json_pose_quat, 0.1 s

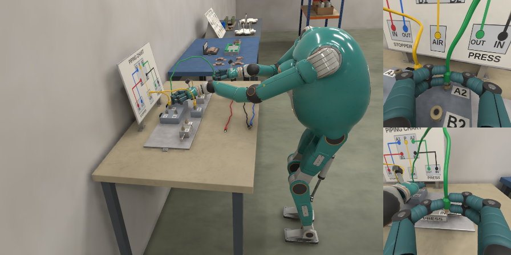R 561 -132 986, 99 10 -14, 10 -100 0, 6, tips 0 -13 130, 12 10 131, -12 10 131. L 765 62 932, 94 26 -20, 26 -96 -2, 5, tips 0 12 130, 12 -8 131, -12 -11 131. Base. Camera 259 1588 1604, 23 -85 -48, -97 -21 -8
{"right": {"position": [0.561, -0.132, 0.986], "rotation": [0.031, -0.755, -0.037, -0.654], "gripper": 0.006, "thumb": [0.000, -0.013, 0.130], "index": [0.012, 0.010, 0.131], "middle": [-0.012, 0.010, 0.131]}, "left": {"position": [0.765, 0.062, 0.932], "rotation": [0.091, -0.769, -0.097, -0.626], "gripper": 0.005, "thumb": [0.000, 0.012, 0.130], "index": [0.012, -0.008, 0.131], "middle": [-0.012, -0.011, 0.131]}, "base": [0.000, 0.000, 0.000]}

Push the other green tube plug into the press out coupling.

{"right": {"position": [0.563, -0.132, 0.986], "gripper": 0.000, "thumb": [0.000, 0.003, 0.118], "index": [0.012, -0.003, 0.122], "middle": [-0.012, -0.006, 0.122]}, "left": {"position": [0.766, 0.064, 0.911], "rotation": [0.088, -0.776, -0.100, -0.616], "gripper": 0.000, "thumb": [0.000, -0.009, 0.113], "index": [0.012, 0.010, 0.119], "middle": [-0.012, 0.009, 0.118]}}
